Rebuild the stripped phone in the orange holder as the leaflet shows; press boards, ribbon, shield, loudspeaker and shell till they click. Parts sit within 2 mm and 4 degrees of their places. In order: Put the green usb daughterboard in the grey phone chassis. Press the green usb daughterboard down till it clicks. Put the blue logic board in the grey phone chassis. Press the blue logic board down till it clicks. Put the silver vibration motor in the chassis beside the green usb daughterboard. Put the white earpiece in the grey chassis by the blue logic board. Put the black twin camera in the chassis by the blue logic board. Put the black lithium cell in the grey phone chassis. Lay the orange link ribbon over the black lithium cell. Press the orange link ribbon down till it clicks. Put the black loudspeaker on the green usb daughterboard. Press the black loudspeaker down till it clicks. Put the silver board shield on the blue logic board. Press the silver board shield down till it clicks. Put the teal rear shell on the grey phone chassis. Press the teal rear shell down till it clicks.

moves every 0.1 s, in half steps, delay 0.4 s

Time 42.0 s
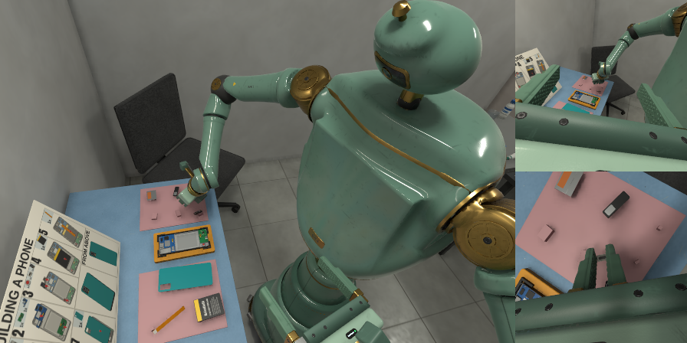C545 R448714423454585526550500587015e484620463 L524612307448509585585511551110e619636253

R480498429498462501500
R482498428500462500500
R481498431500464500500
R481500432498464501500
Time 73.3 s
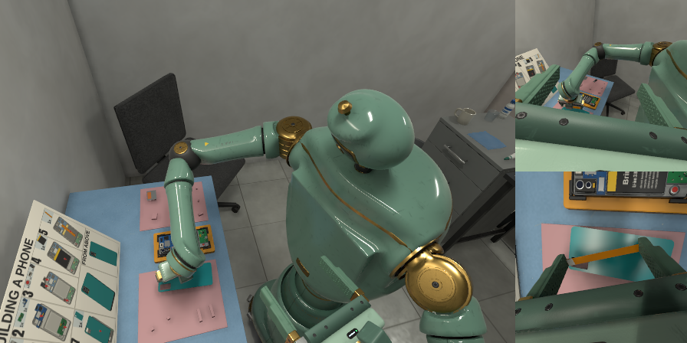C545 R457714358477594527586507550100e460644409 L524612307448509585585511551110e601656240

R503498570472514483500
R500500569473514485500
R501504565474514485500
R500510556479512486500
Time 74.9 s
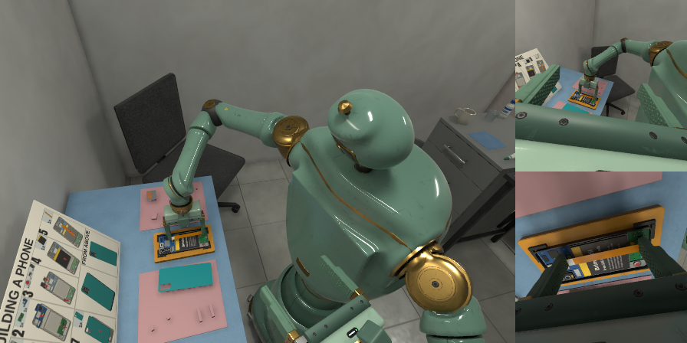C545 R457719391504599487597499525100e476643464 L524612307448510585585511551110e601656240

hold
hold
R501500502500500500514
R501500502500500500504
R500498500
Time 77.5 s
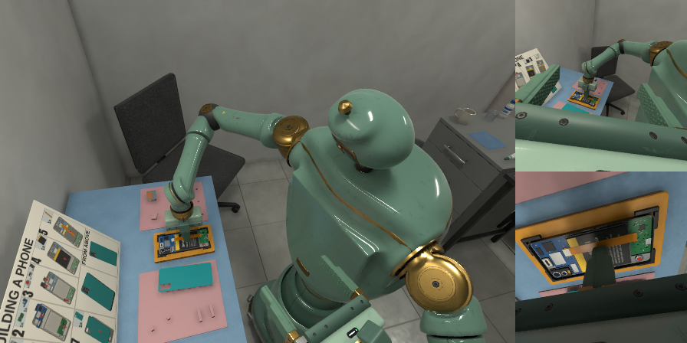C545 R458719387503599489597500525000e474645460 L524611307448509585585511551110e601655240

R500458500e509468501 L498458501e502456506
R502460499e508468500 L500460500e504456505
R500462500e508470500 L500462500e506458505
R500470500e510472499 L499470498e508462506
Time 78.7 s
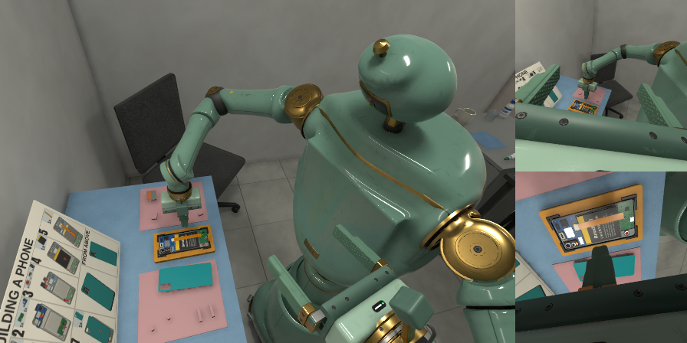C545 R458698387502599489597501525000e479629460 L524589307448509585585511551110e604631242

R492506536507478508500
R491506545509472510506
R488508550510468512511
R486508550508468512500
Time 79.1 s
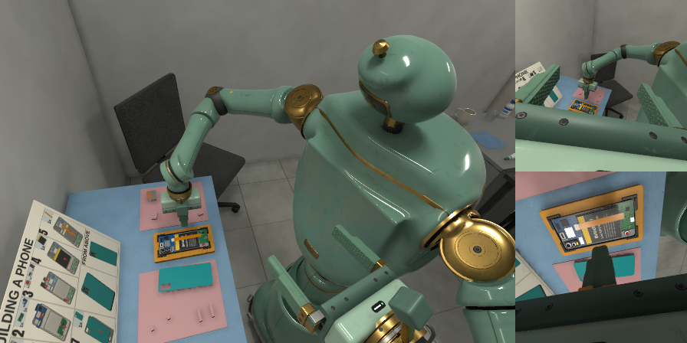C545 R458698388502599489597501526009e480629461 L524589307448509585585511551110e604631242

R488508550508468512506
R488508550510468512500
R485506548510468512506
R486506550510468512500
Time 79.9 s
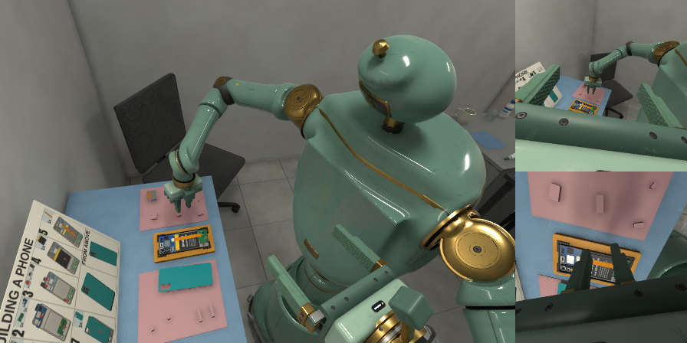C545 R453702407488599500575509565027e485624471 L524589307448509585585511551110e604631242

R488508550510468512506
R487508548510468512500
R485506548508470512505
R485506548508468512500
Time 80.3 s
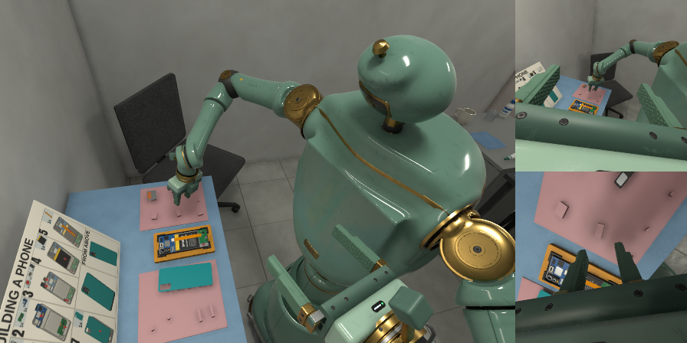C545 R450703418478598503556510582038e489620476 L524589307448509585585511551110e604631242

R487506546508468512506
R489508545510468514500
R482516545510470514505
R477530542507472510500
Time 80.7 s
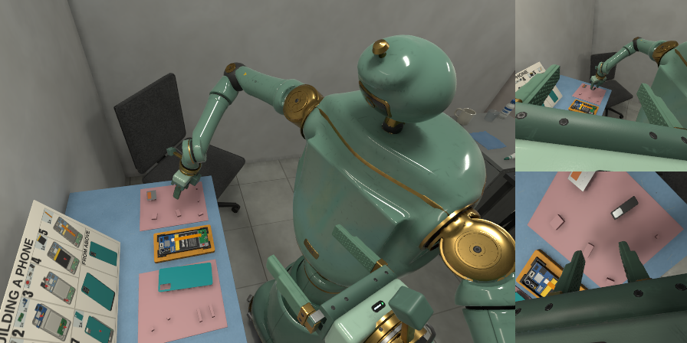C545 R447705428469595503534508594049e494616481 L524589307448509585585511551110e604631242

R478534532504480507500
R483530513502490506500
R489520504
hold
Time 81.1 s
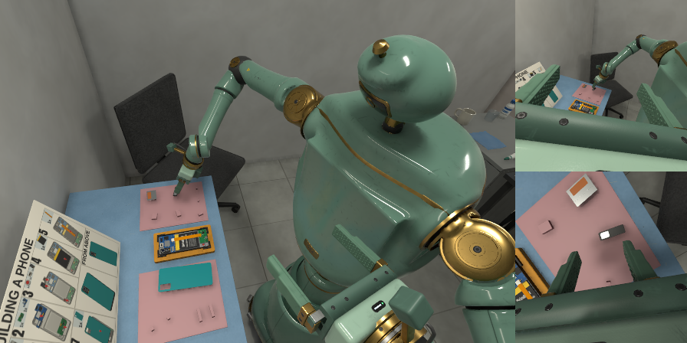C545 R443708438459591502510503599060e497612484 L524589307448509585585511551110e604631242

hold
hold
hold
R492510500500500500497
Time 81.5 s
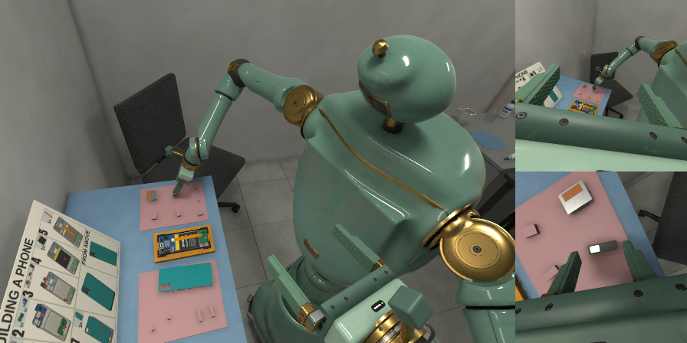C545 R439714442456590500500501600060e496615483 L524589307448510585585511551110e604631242

R484520501502500499496
R484524501502500499506
R489522499
R496518499
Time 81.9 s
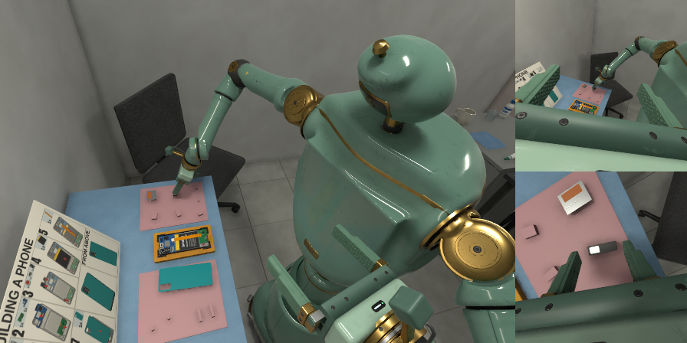C545 R439714442456590500501501600060e496615483 L524589307448510585585511551110e604631242

R500512500
R501506502
R500502500
hold
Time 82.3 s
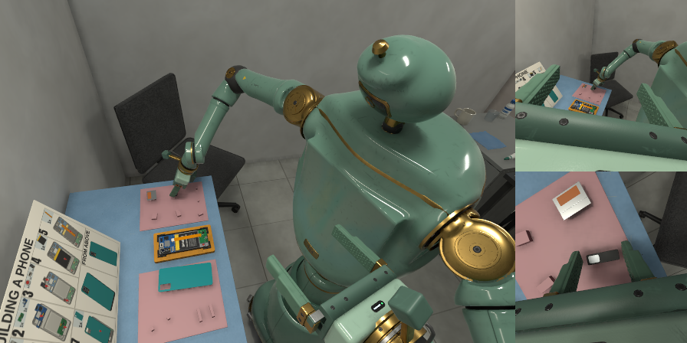C545 R436720442456590500501500600056e494619481 L524589307448510585585511551110e604631242

R500500500500500500488
hold
hold
hold
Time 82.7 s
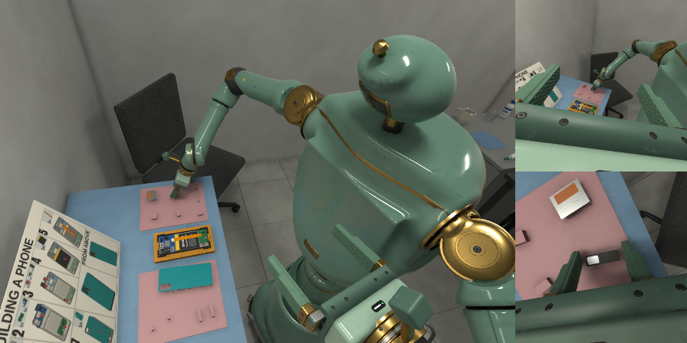C545 R436721442456590500501500600056e494620480 L524589307448510585585511551110e604631242

hold
R500498500500500500496
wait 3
R502478499
R506460492
R524462468500496500500
R542476439500490500500
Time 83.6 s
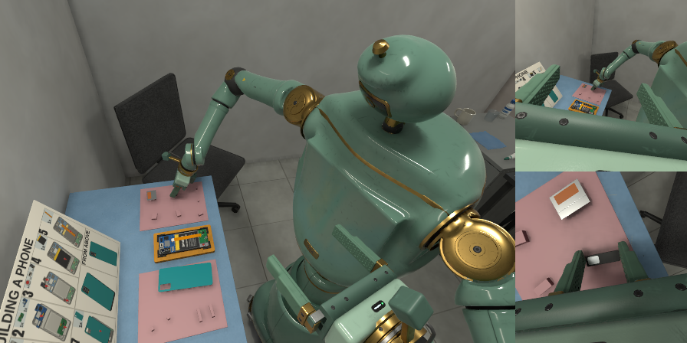C545 R436721442456590500501500600048e494620480 L524589307448510585585511551110e604631242

R551488422500488500500
R556496416499488498500
R558498415500488500500
R558498415500486500500
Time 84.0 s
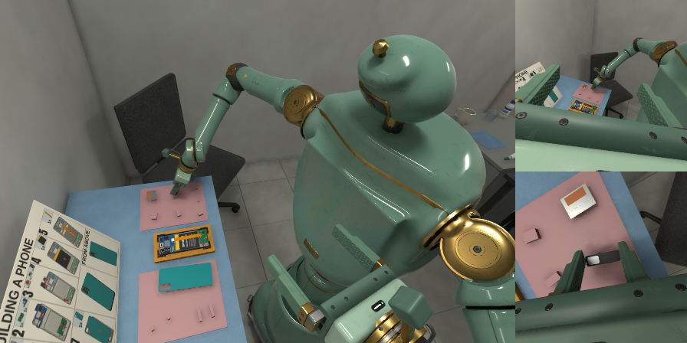C545 R438715439456590500499500600048e495617482 L524589307448510585585511551110e604631242

R558500415500486500500
R556500416500488500500e479542465
R558498415500488500500
R554498417500488500500
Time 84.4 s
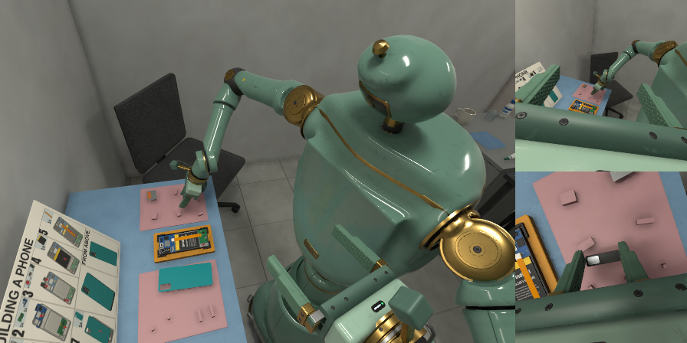C545 R450713422456590496490500600048e493622479 L524589307448510585585511551110e604631242

R548508431499490498500
R536516447500492500500
R520520471
R507520489500498500500
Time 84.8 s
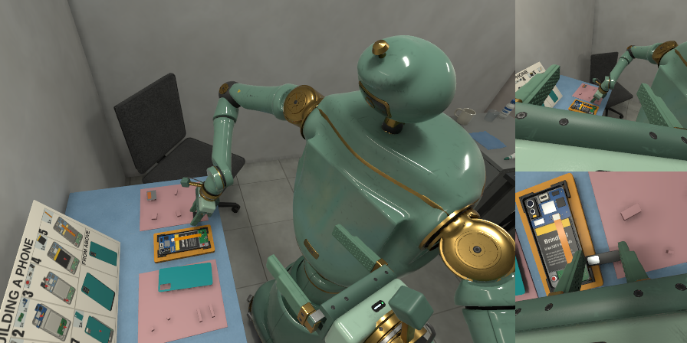C545 R460713405456590492482499598048e489631472 L524589307448510585585511551110e604631242

R500514500
hold
hold
hold
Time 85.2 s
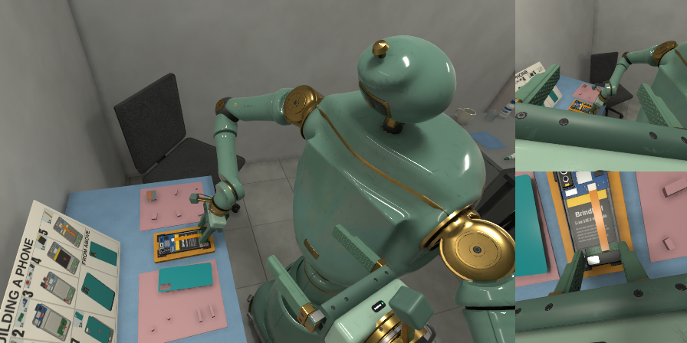C545 R470716391457590490475499597048e488640464 L524589307448510585585511551110e604631242

R502500499
R500502500
R501504502
hold
hold
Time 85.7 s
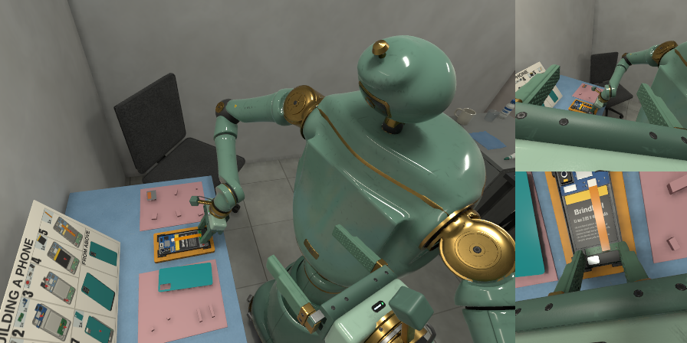C545 R470718391457590489475499597048e488641464 L524589307448510585585511551110e604631242

hold
R500500500500500500514
R500500500500500500504
R500496500
R500492500
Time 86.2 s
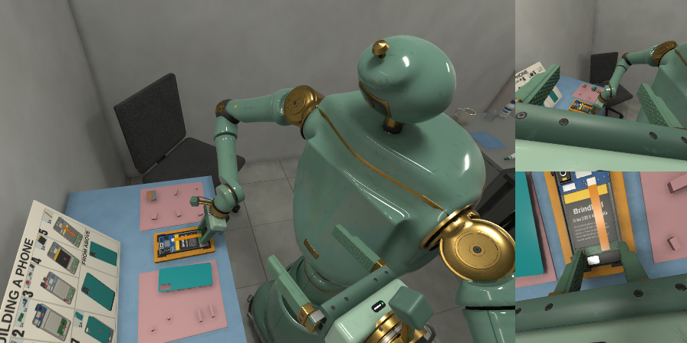C545 R470719391457590489475499597048e488641464 L524589307448510585585511551110e604631242

R500490500
hold
R500498500500500500460
R500502500500500500460
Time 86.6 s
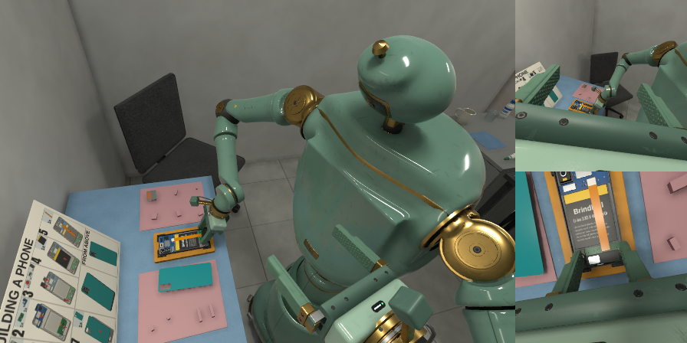C545 R470718391457590489475499597052e488641464 L524589307448510585585511551110e604631242

R502504499500500500478
R502506499
R501508502
R501506502
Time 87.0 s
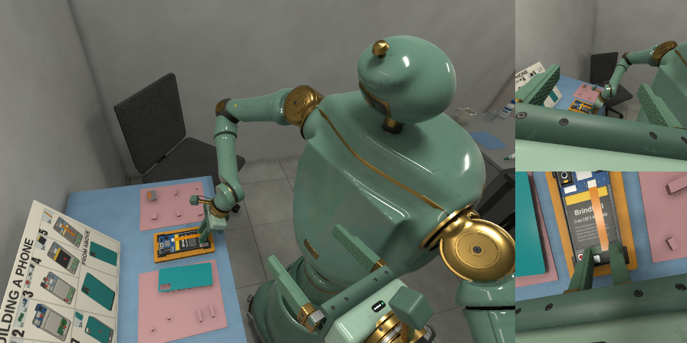C545 R470717391457590490475499597011e488641464 L524589307448509585585511551110e604631242

R500504500
hold
hold
R499480502
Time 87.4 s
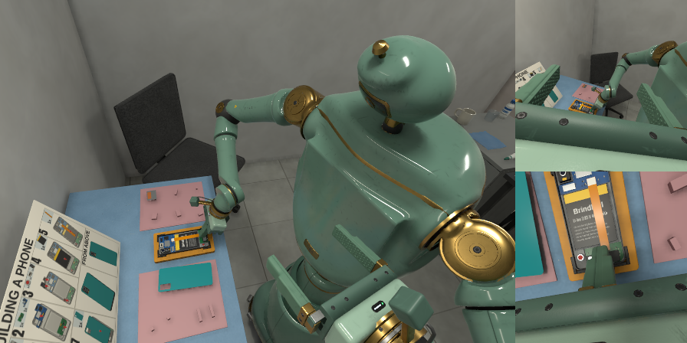C545 R470719391457590489475499597000e488641464 L524589307448509585585511551110e604631242

R490462509500500500514
R465464529499500502510
R439478552499498502519
R426490565499498502500
R420496568497498505518
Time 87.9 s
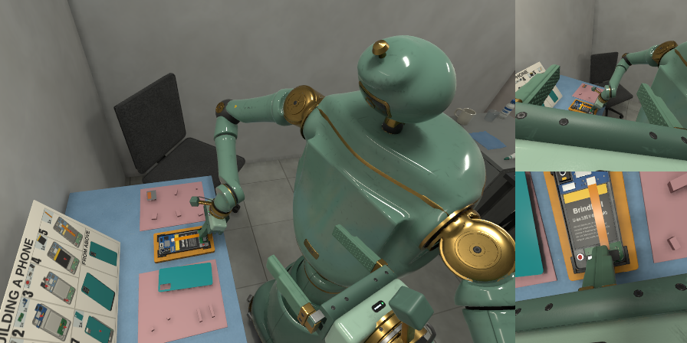C545 R470717392457590490475499597000e488641464 L524589307448510585585511551110e604631242

R420498568
R421498570499498504509
R423498570499498504500
R423498570499498504510
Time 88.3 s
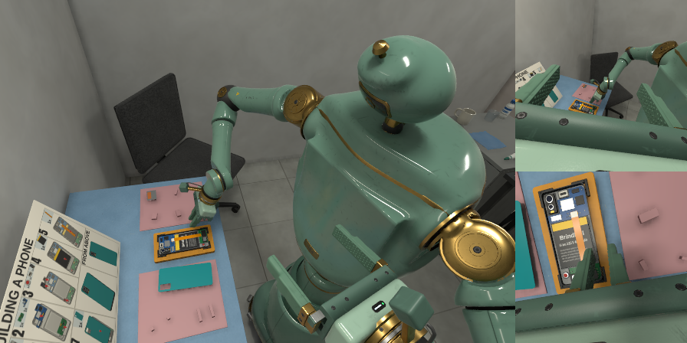C545 R458712401456589489474499597019e489631472 L524589307448509585585511551110e604631242

R422498568497498505500
R422498568497498505508
R428498564
R436500557499500502500
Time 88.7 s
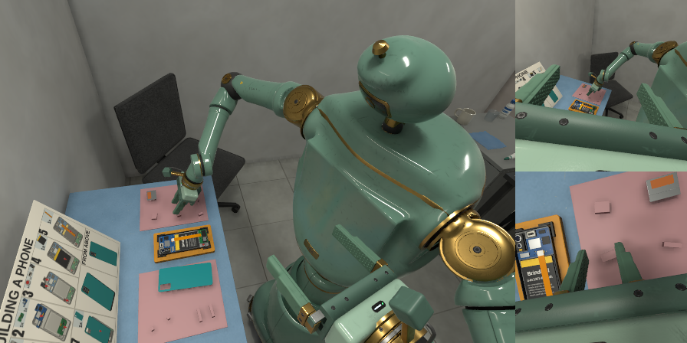C545 R441712416454588487472500596038e491623477 L524589307448509585585511551110e604631242

R455506539
R479514519501498502500
R494512506
R501504502501500502505
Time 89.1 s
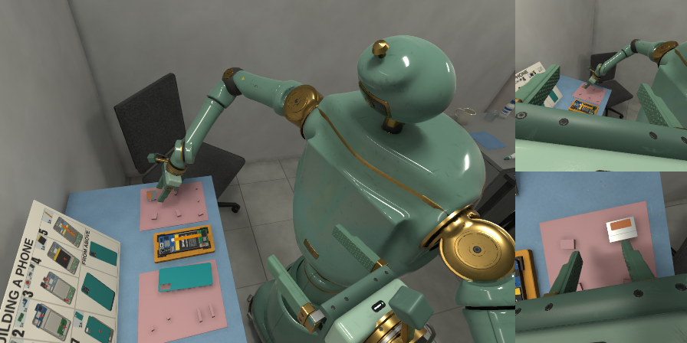C545 R426712429452586485471500596056e492620478 L524589307448510585585511551110e604631242

hold
R500498500
R500500500500500500497
hold
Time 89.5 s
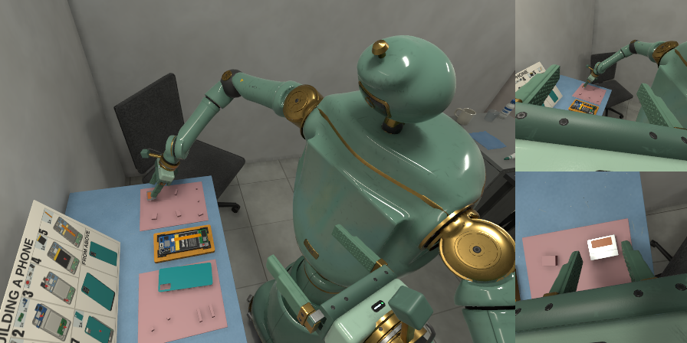C545 R418714436451586484470500595056e491621477 L524589307448510585585511551110e604631242

hold
hold
R491508497500500500497
R481518493500500500496
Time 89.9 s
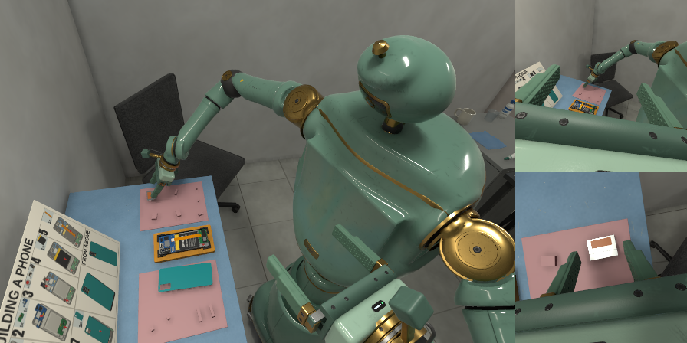C545 R418714436450585484470500596060e491621477 L524589307448510585585511551110e604631242

R481522493
R488522495
R496518499
R500514500
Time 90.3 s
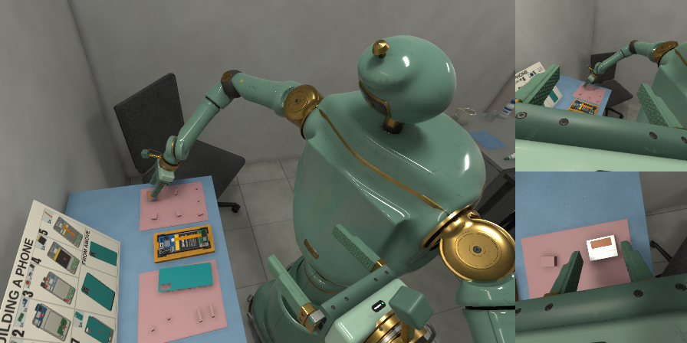C545 R417715436450585484470500596055e491622477 L524589307448510585585511551110e604631242

R500506500
hold
hold
R501500502500500500487
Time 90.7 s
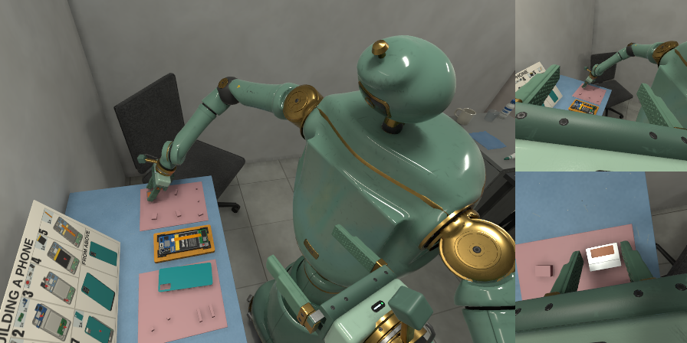C545 R414720435450585484470500596054e488626473 L524589307448510585585511551110e604631242

hold
hold
hold
hold
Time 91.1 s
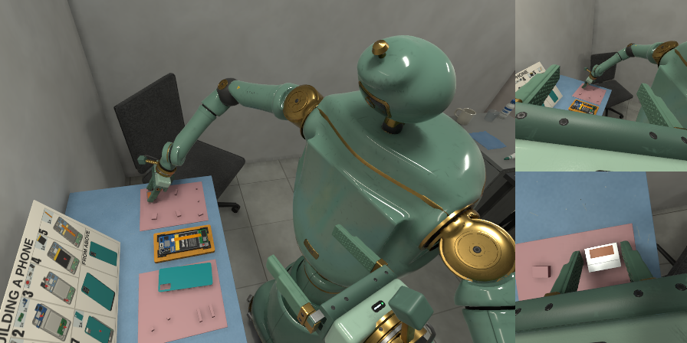C545 R414720435450585484470500596054e488627473 L524589307448510585585511551110e604631242

hold
R501480498
R506462492
R519462467
R532474442500502500500
R541486423
R543494416500502500500
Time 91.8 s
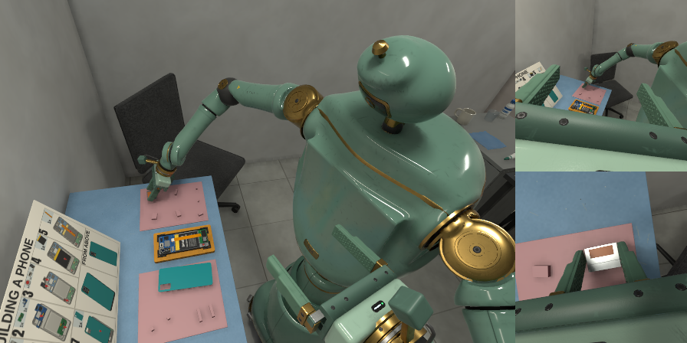C545 R414719435450585484470500596046e489626473 L524589307448510585585511551110e604631242

R545498415500502500500
R548498416e484522474
R548498416500502500500
R546498413499504498500
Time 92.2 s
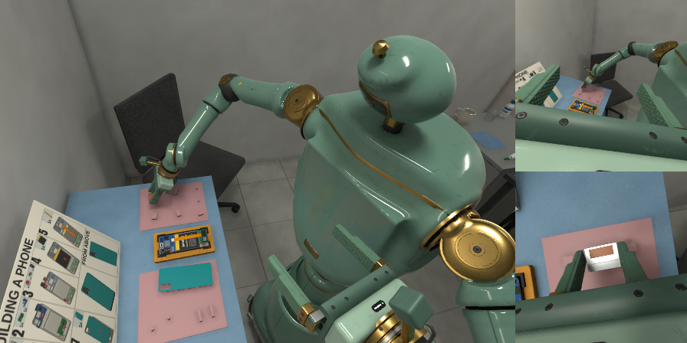C545 R421713424450585485471500596046e489624474 L524589307448509585585511551110e604631242

R545500415
R544500420500502500500
R538508432
R527516452
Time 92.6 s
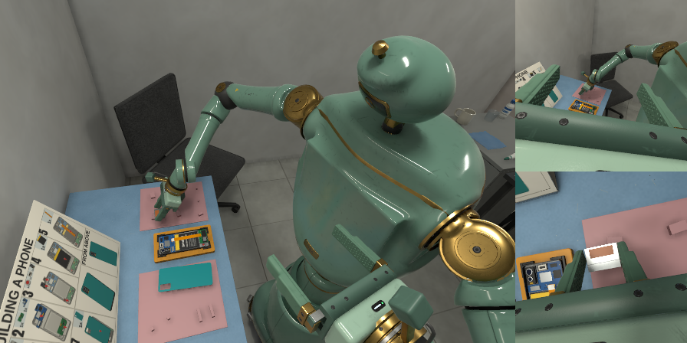C545 R431713405450585486473500596046e486630469 L524589307448510585585511551110e604631242

R515522474
R506520492
R502510499
hold
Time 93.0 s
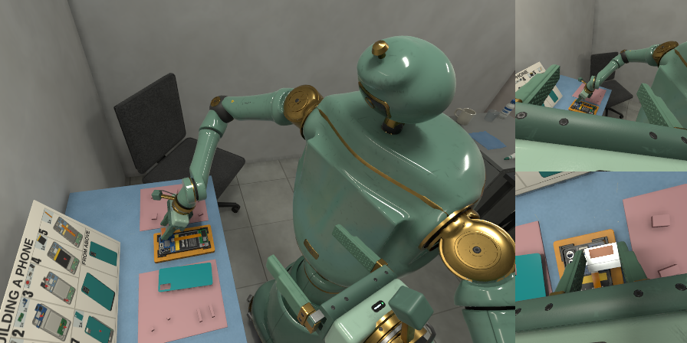C545 R439713388450585487475500597046e483638460 L524589307448510585585511551110e604631242

R500500500
hold
hold
R501500502
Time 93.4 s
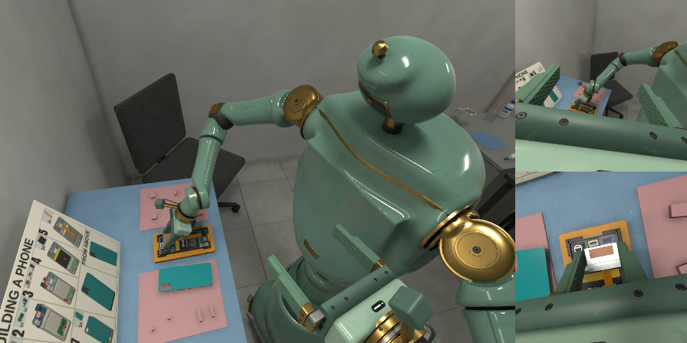C545 R441717385450586487475500597046e483641457 L524589307448510585585511551110e604631242

R501502502
R500504500
hold
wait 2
R501500502
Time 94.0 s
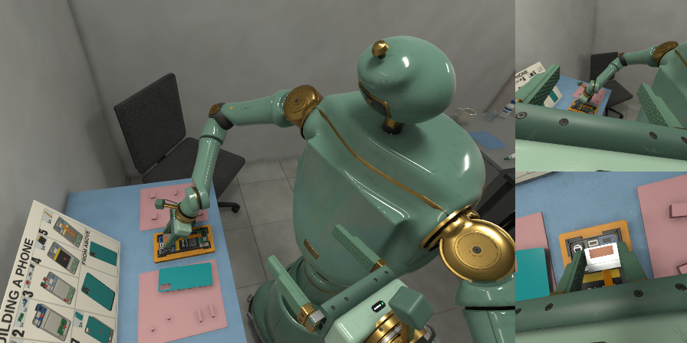C545 R441718385450586487475500597046e483641457 L524589307448510585585511551110e604631242

hold
R501500502
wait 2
R500500500500500500515
R500500500500500500504
R500498500
R500494500
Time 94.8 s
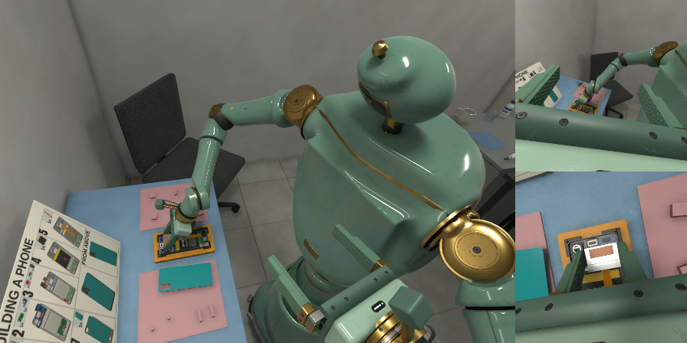C545 R441718385450586487475500597046e483641457 L524589307448510585585511551110e604631242

R500490500
R498492499
R495496497500500500460
R496500499500500500460
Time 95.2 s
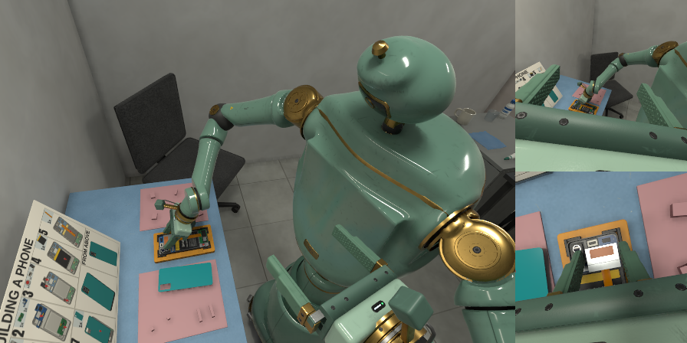C545 R441718385450586487475500597050e483641457 L524589307448510585585511551110e604631242

R498502501500500500479
R500504500
R500506500
R500508500
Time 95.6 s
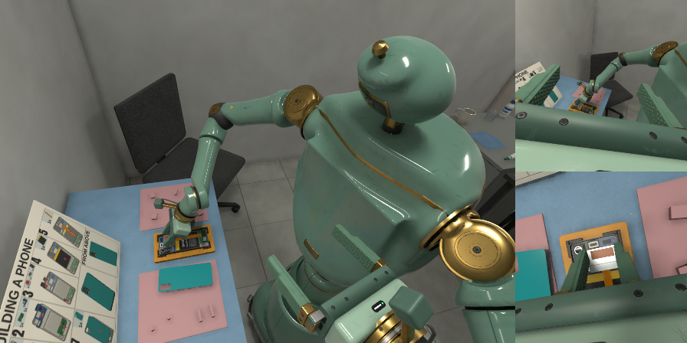C545 R441717385450586487475500597021e483641457 L524589307448510585585511551110e604631242

R502506499
hold
hold
hold
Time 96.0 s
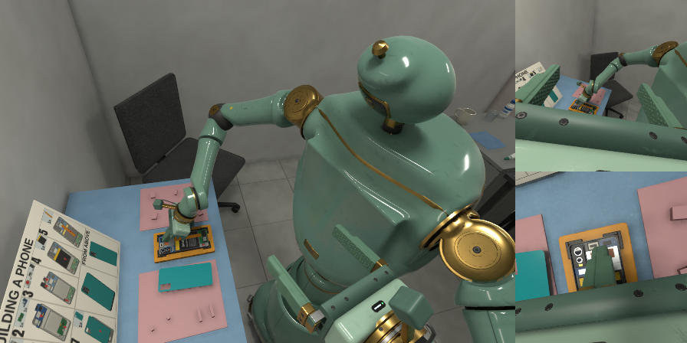C545 R440718385450586487475500597000e483641456 L524589307448510585585511551110e604631242

R502484499
R506468494500500500521
R521464473500502500500
R541474450499504498540
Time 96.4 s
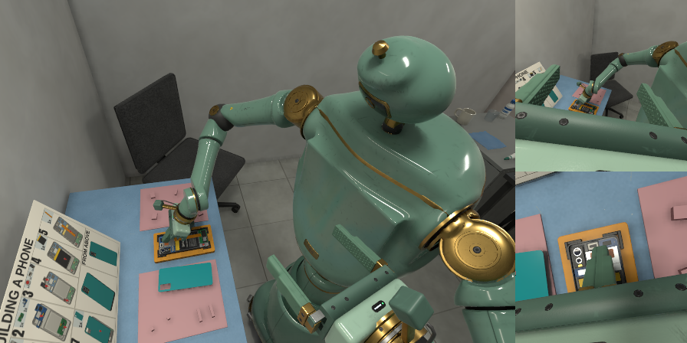C545 R440719385450585487475500597000e483642456 L524589307448510585585511551110e604631242

R553486434501506498523
R557496428501506498526
R559500427501506498500
R559500432501506498517
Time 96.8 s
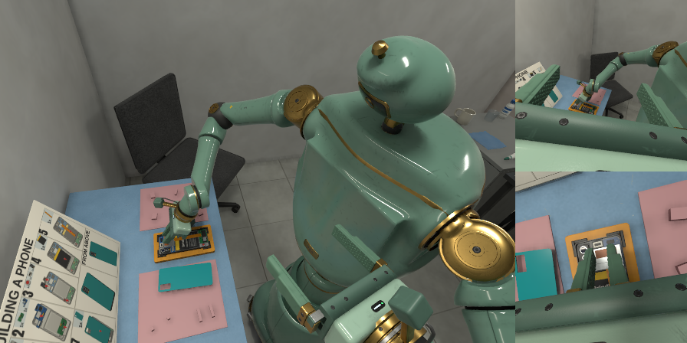C545 R442714382450586487475500597021e482641456 L524589307448510585585511551110e604631242

R554502437501504498500
R544504447499504498500
R527510467
R512516486
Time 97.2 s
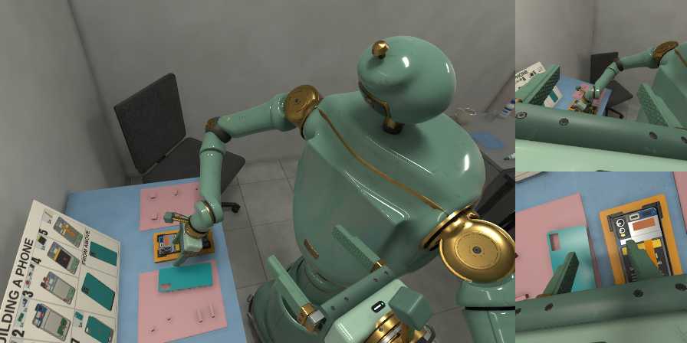C545 R454712367451587490479500598068e481649444 L524589307448510585585511551110e604631242

R503512497
R502504499500500500504
hold
hold
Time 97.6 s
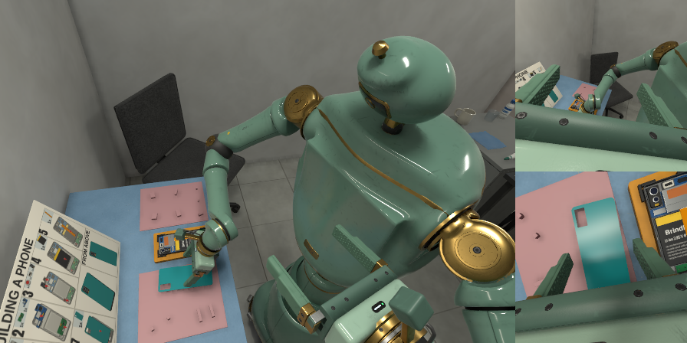C545 R463713356452587491482500598086e483655432 L524589307448509585585511551110e604631242

hold
hold
R491510499500500500495
R482520497500500500494
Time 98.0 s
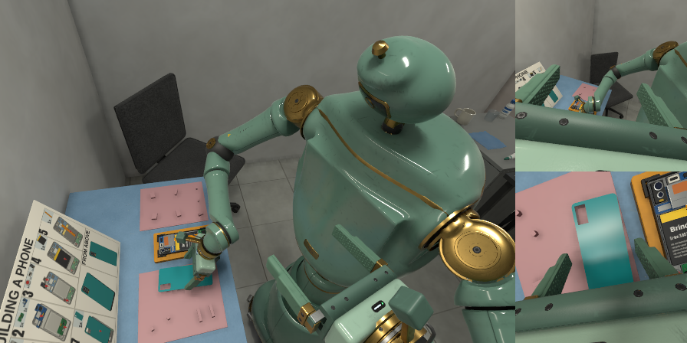C545 R464715356452587491482500598090e483656431 L524589307448510585585511551110e604631242

R483522499
R487520500
R494516500
R500512500
hold
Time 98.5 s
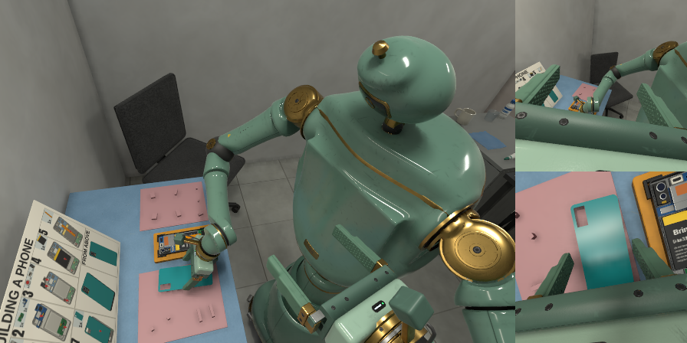C545 R462717355452587491482500598084e483656431 L524589307448510585585511551110e604631242

R502502499
hold
R500500500500500500487
hold
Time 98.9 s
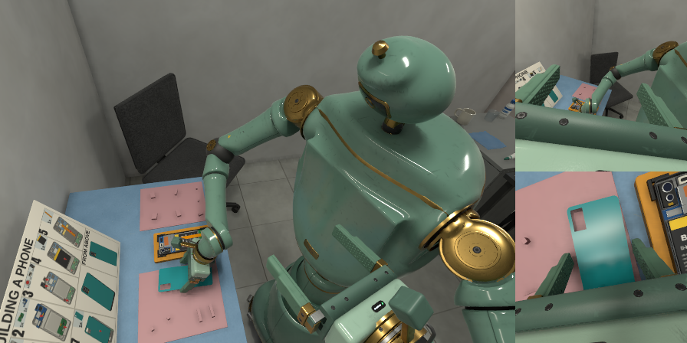C545 R460721355452587491482500598084e484656430 L524589307448510585585511551110e604631242

hold
hold
hold
hold
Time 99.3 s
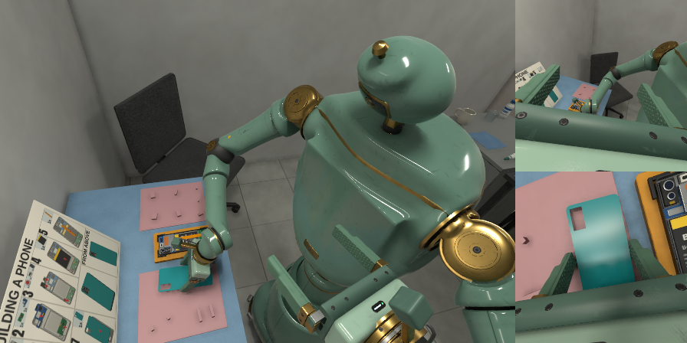C545 R460721355452587491482500598074e484657430 L524589307448510585585511551110e604631242

R501476502
R499454511e486478515
R491458545500498500500
R480474579500496500500
R476488599502494499500
R477496603502492499500
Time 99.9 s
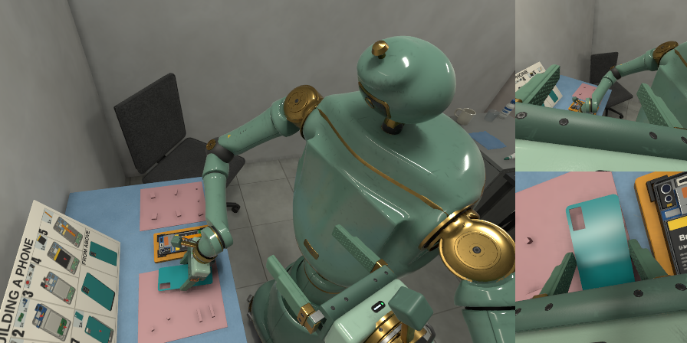C545 R460718355452587491482500598075e484656431 L524589307448509585585511551110e604631242

R480504592500494500500
R485512574500496500500
R492520542
R496522516500498500500
